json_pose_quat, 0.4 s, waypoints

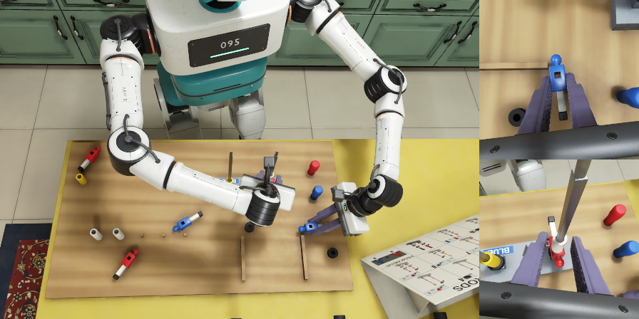R 419 32 130, -51 35 -78, 57 82 0, 36. L 567 122 49, -7 -44 -90, -99 17 0, 21. Base. Camera 766 -221 1103, -39 18 -90, 32 95 5
{"right": {"position": [0.419, 0.032, 0.130], "rotation": [0.313, -0.283, -0.901, -0.097], "gripper": 0.036}, "left": {"position": [0.567, 0.122, 0.049], "rotation": [0.171, 0.629, -0.744, 0.148], "gripper": 0.021}, "base": [0.000, 0.000, 0.000]}

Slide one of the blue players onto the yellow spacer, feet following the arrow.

{"right": {"position": [0.438, 0.019, 0.162], "rotation": [0.313, -0.282, -0.902, -0.097]}, "left": {"position": [0.567, 0.121, 0.092], "rotation": [0.172, 0.628, -0.744, 0.147], "gripper": 0.000}}
